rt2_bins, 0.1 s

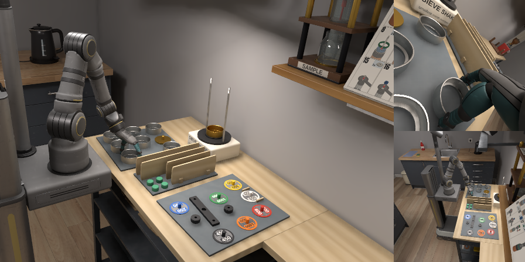R 326 75 873, 0 0 -100, 50 -87 0, 74, tips 13 -3 105, 20 86 105, 5 82 105. Base. Camera -255 -1155 1663, 54 72 -44, 82 -56 8

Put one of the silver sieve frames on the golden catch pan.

0 128 128 132 128 128 128 69 128 128 128 128 128 128 128 128 128 128 128 128
